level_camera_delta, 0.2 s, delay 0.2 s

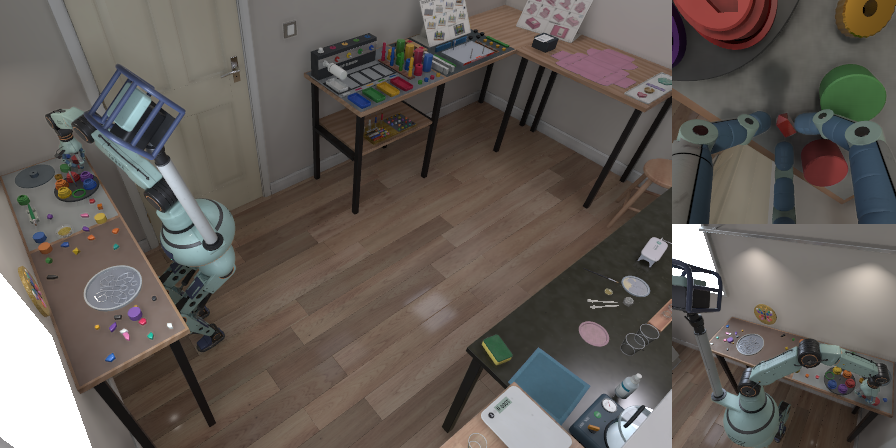R -1215 1391 1746, -1 100 0, -75 -1 66, 25, tips 0 -22 145, 17 10 144, -17 10 144. Base. Camera 1411, 1 71 70, 100 -1 0

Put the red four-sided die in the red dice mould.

R500503500500500499501t500500501i500500501m500500500 B500500500
